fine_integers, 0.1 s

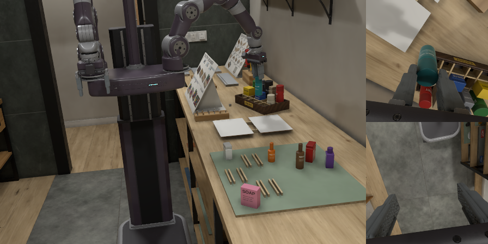R 306 -165 316, 0 0 -100, 0 100 0, 94. L -54 614 221, -4 11 -99, -92 -40 -1, 33. Base. Camera 1823 11 705, -93 10 -34, 13 99 -7
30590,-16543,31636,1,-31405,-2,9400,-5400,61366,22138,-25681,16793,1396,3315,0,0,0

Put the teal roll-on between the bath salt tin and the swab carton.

30561,-16541,31643,0,-31408,16,9400,-10839,62568,22529,-26794,15124,1583,2741,-7,-2,0
